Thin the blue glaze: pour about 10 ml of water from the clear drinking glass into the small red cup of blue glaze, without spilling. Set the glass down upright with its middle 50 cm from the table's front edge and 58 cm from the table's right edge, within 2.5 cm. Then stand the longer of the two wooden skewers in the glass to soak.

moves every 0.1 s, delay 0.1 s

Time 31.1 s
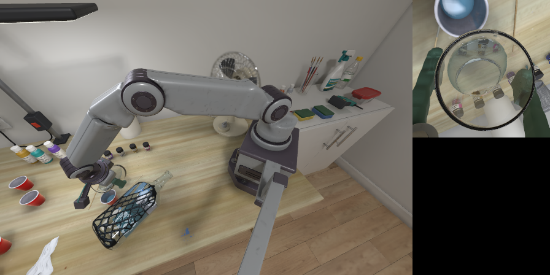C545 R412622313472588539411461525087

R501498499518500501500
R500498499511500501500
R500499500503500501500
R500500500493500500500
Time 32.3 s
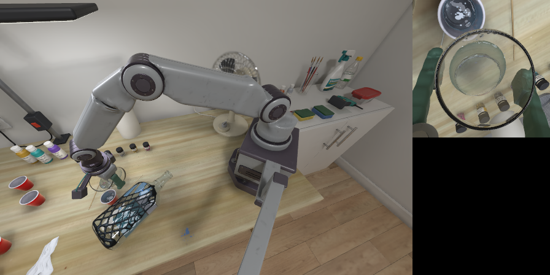C545 R412622312473595515411470534087

hold
hold
hold
hold
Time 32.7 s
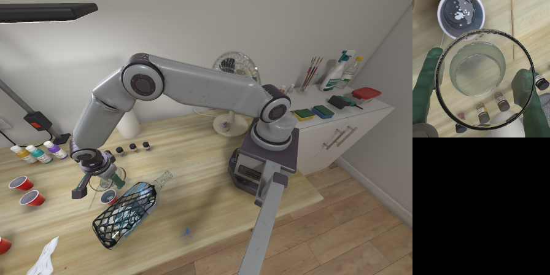C545 R412622312473595515411470534087

hold
hold
hold
hold
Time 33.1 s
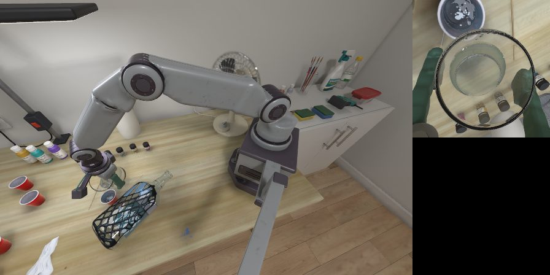C545 R412622312473595515411470534087

hold
hold
hold
hold
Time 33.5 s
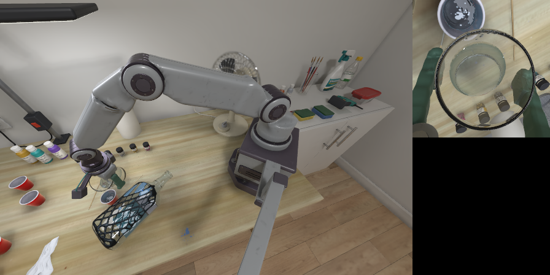C545 R412622312473595515411470534087

hold
hold
hold
hold
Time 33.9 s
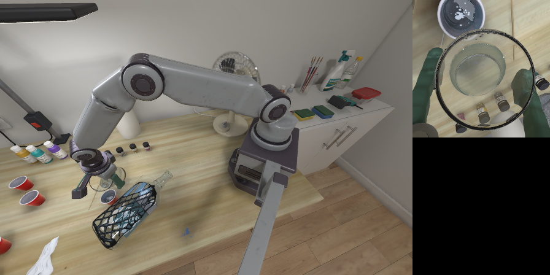C545 R412622312473595515411470534087

hold
hold
hold
hold
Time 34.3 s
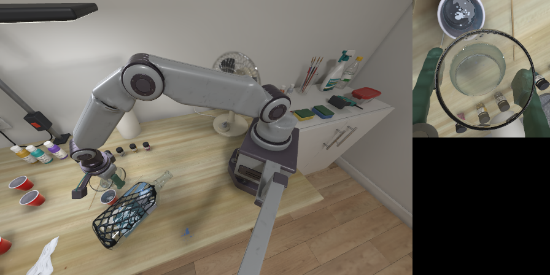C545 R412622312473595515411470534087

hold
hold
hold
hold
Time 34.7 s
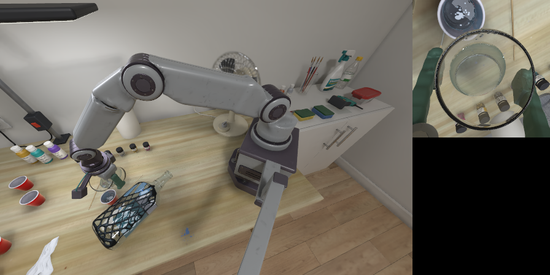C545 R412622312473595515411470534087

R500498500501496499500
R501496500503491498500
R502494500505484495500
R504493500506477492500
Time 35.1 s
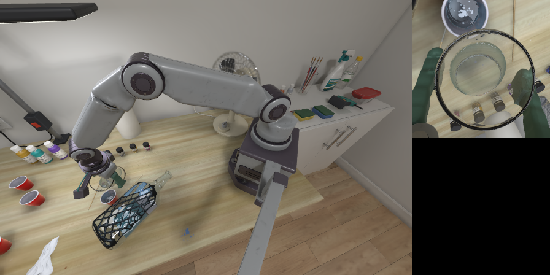C545 R413621312474595515408471525087

R506493501508471490500
R508493502509467490500
R508493501509465489500
R508493501509465488500
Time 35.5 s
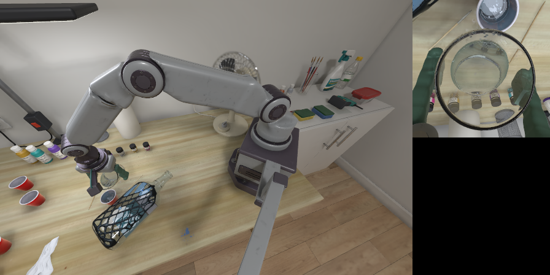C545 R415618313482597516403485479087

R508494500509465487500
R507494500508465487500
R505494500507464488500
R504493500507463489500
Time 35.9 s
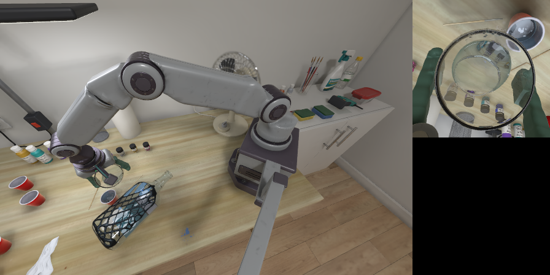C545 R419615313491597521432510428087

R502492498507463489500
R498491497506463490500
R495492496506463492500
R492492495506462493500
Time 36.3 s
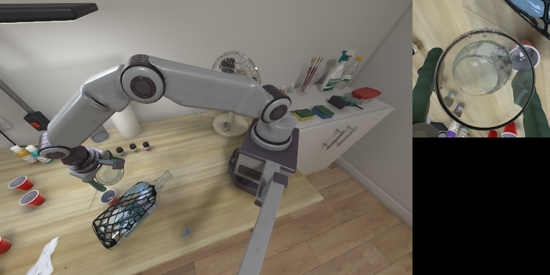C545 R419613312493596525475523406087

R489491494508462495500
R487491493509461497500
R485492491510460499500
R484493491511461500500
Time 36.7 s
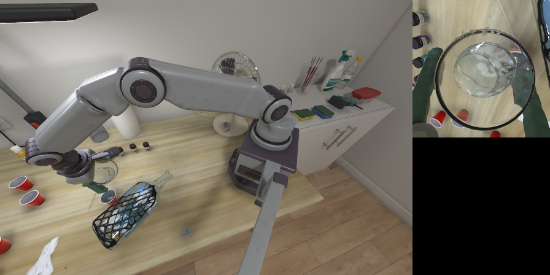C545 R414610309484594530532534412087

R485494490513462500500
R486495489515463501500
R486497488516462502500
R487498488516462502500
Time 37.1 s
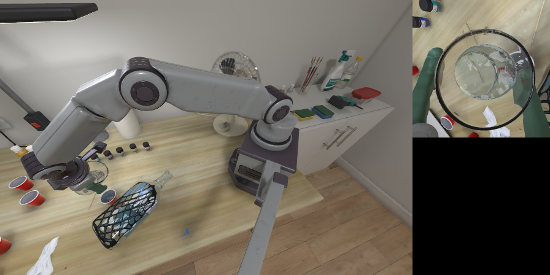C545 R406608304461586534576551459087

R488498488515463502500
R489498486515463503500
R490499485514464503500
R490499484513464502500
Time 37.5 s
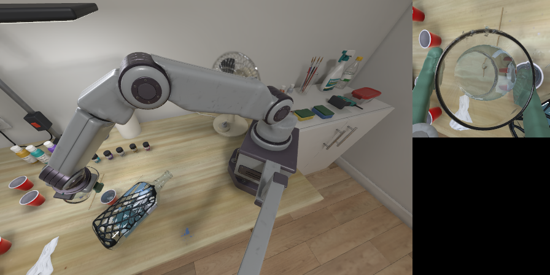C545 R402607299443578527582556510087

R489500484513464502500
R489500484512464502500
R491502484511465501500
R492502484511465501500
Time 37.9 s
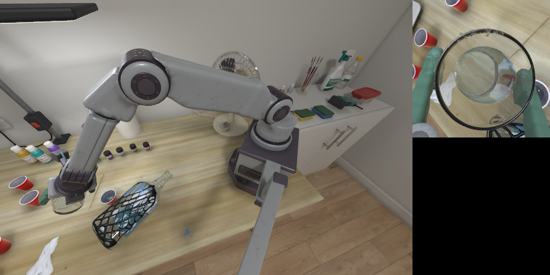C545 R397608291432573504557550565087

R493503485511466501500
R493504486510469501500
R494506489511470501500
R495508490512470501500
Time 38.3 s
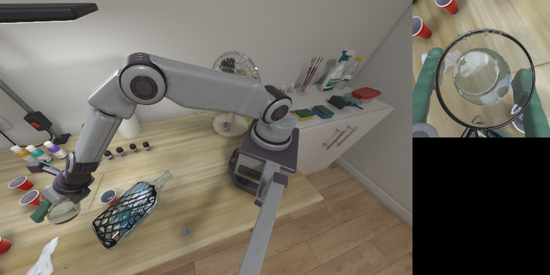C545 R394611285435574482517537591087

R496509492514470500500
R498511493516471499500
R499513496519471499500
R500514499519474499500
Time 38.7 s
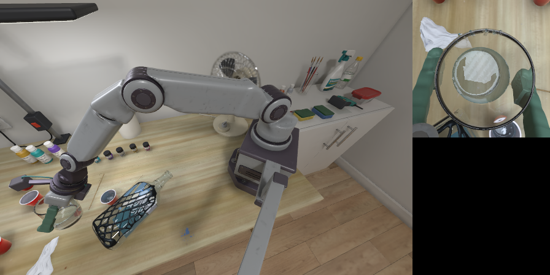C545 R393615283444579474481519596087

R500510500515480500500
R500506500510487500500
R500503500506493500500
hold
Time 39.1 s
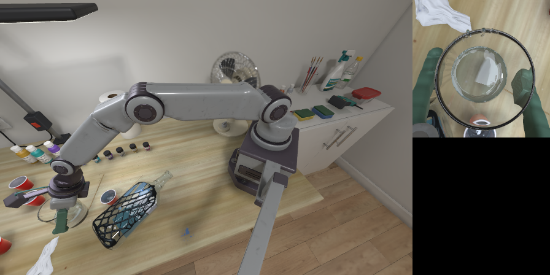C545 R393619283452584476456500590087

hold
hold
R500499500500500500500
hold
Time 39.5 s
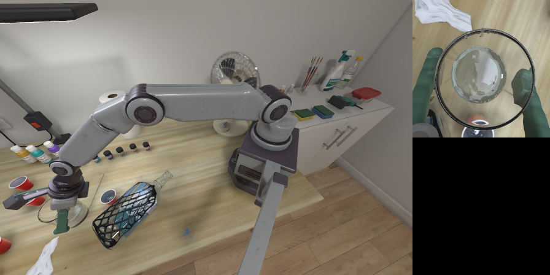C545 R393619282452584476456500590087

hold
hold
R500501500
R500505500
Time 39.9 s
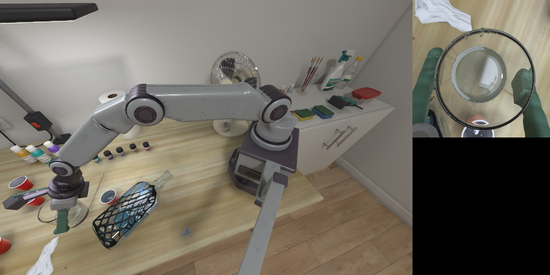C545 R393620282452584477456500590087

R499511500
R499515501
R499515501
R499514500
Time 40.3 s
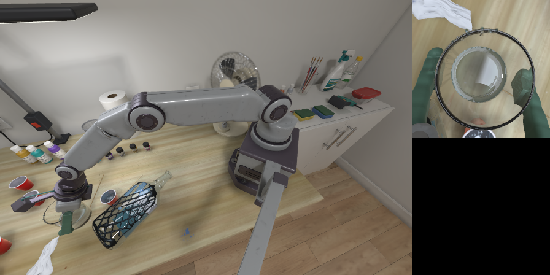C545 R393625283452584477456500590087

R499511500
R500507500
R500503500
R501503500500500499513
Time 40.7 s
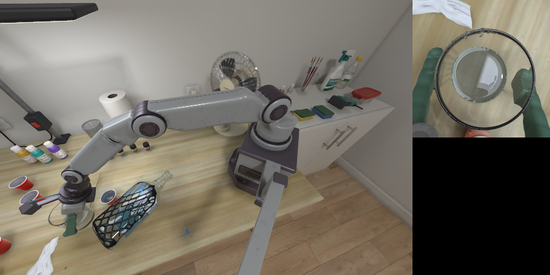C545 R392629283451584477456499590087

hold
hold
hold
hold
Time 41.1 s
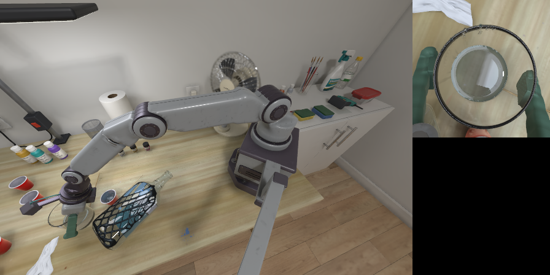C545 R393630283452585477456500590100

hold
R500497500
R501491501
R503482502
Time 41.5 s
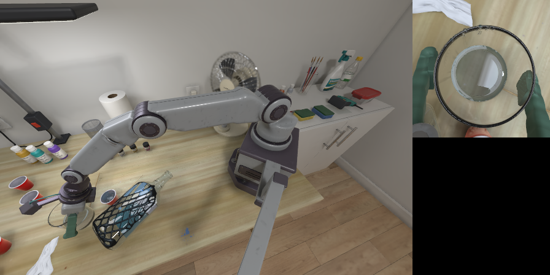C545 R393628283452585476456500590100

R505473503501500499460
R506461505502498499460
R506453509505495500460
R504454520511491502460
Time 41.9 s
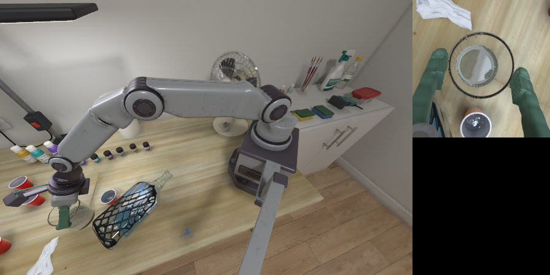C545 R395615284453585477454498589071

R500460530516487504465
R496472538519484504500
R493485541521484504500
R491494543523484504500
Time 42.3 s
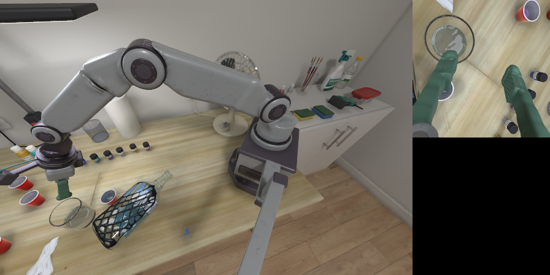C545 R394600300451587491436472571043

R491501542523484503500
R491508540523483501500
R491515537523483500500
R492523530523483499500
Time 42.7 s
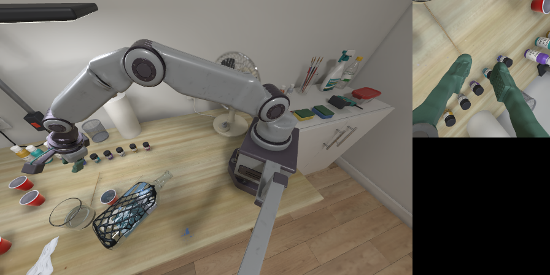C545 R391601316450586506424452544026

R495531523522482497500
R497536515521482496500
R498539509519482496500
R499540504517482497500
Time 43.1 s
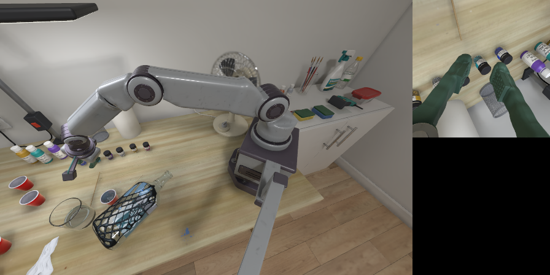C545 R389615325450584520415448505026

R500538501514485497500
R500530499510490498500
R500521499506494500500
R500512500502497500500
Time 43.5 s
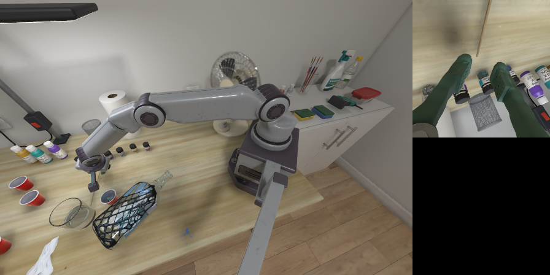C545 R388630325449582526414453479026

R500507500
R500503500500500500500
hold
hold
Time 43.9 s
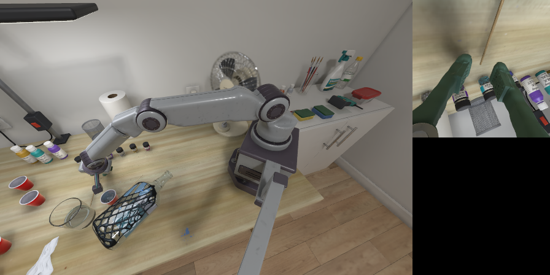C545 R389633325449582526415454477026

hold
R498503501500500500483
R497506501
R495509501
